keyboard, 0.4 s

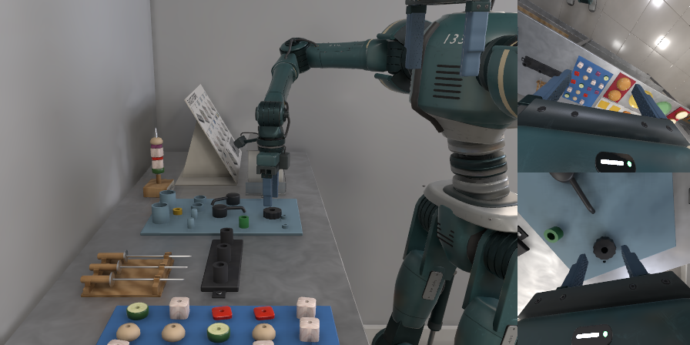R 29 411 1230, 0 100 0, 24 0 97, 61. L 234 47 684, 0 100 0, 28 0 -96, 110. Base. Camera 1341, 0 27 96, 100 0 0

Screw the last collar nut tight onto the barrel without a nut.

R> d2 f29
